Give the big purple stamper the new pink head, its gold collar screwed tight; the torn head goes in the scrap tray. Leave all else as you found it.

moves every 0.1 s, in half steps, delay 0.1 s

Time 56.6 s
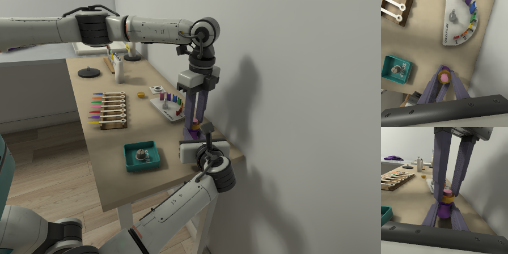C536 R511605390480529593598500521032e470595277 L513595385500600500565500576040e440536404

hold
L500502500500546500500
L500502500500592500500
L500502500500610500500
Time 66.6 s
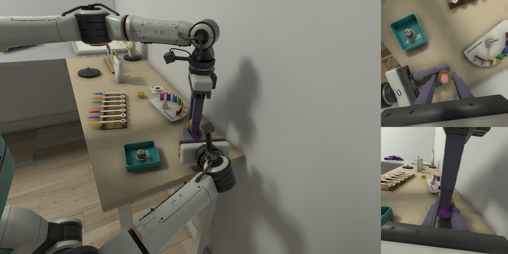C536 R511605390480529594598500521032e470595277 L513596385500600500490500600051e440535404

hold
L500500500500476500500
L500500500500432500500
L500500500500400500500
L500500500500390500500
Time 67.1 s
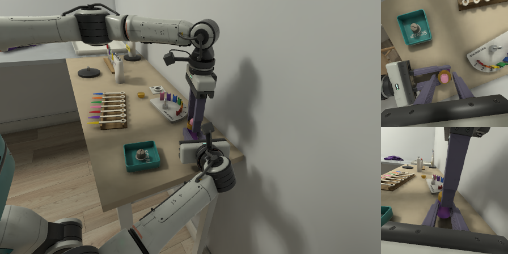C536 R511605390480529594598500521032e470595277 L513596385500600500458500591051e440535404

L500500500500390500500
L500500500500390500500
L500500500500390500500
L500500500500390500500
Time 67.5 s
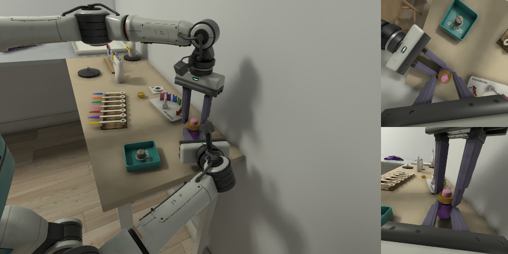C536 R511605390480529594598500521032e470595277 L513596385500600500405500530051e440535403

L500500500500390500500
L500500500500388500500
L500500498500388500500
L500500498500390500500
